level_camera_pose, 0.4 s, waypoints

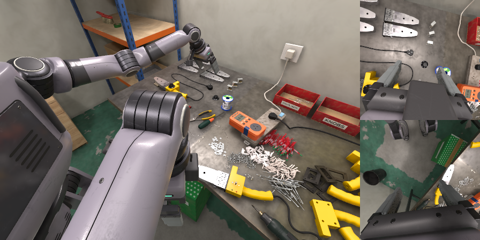R -36 339 136, 0 100 0, 1 0 100, 94. L 110 418 780, 40 89 24, 65 -9 -76, 94. Camera 1341, -6 70 71, 100 8 0
R491585284500600500501500600094 L528604445540589524565491424094

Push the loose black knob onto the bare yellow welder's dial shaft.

L539600436538587531563500423094
